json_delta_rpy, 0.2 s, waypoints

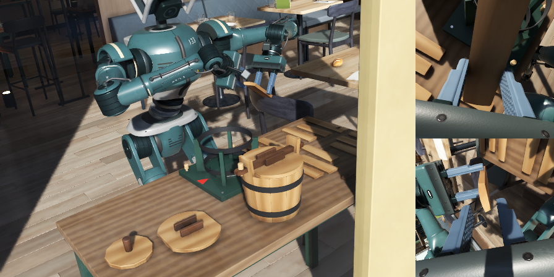R 392 67 317, -28 77 -58, 20 -54 -82, 30. L 350 182 242, 19 -54 -82, -94 -34 1, 40. Base. Camera 1504 -810 756, -77 49 -41, 58 81 -11

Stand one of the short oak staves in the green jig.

{"right": {"position": {"x": -2.3, "y": 13.9, "z": -10.0}, "rotation": {"roll": -0.8, "pitch": 0.0, "yaw": -0.4}, "grip": 0.20}, "left": {"position": {"x": -0.1, "y": 0.1, "z": 0.4}, "rotation": {"roll": 0.2, "pitch": -0.1, "yaw": 0.4}, "grip": 0.01}, "base": {"forward": -0.5, "left": 0.3, "turn_left": 0.0}}
